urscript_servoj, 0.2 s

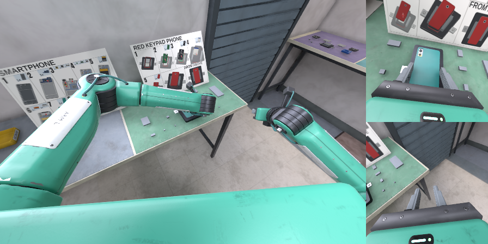R joints 0 57 -3 138 -155 81 50, 510 -387 938, 75 -14 -65, -18 -98 1, 34. L joints 84 0 -106 87 -141 96 117, 647 -64 881, 71 31 -64, 41 -91 0, 70. Torso joints 603. Base. Camera 129 -8 1387, 61 -4 -79, -7 -100 0
servoj([0.0037, 0.9894, -0.0576, 2.4126, -2.7040, 1.4100, 0.8644]) # right
rq_move(175) # right
servoj([1.4737, -0.0067, -1.8449, 1.5109, -2.4580, 1.6755, 2.0396]) # left
rq_move(92) # left
set_torso([0.603])
set_base([0.000, 0.000, 0.0000])

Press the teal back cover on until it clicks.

servoj([1.4739, -0.0078, -1.8456, 1.5097, -2.4571, 1.6768, 2.0375]) # left
rq_move(99) # left
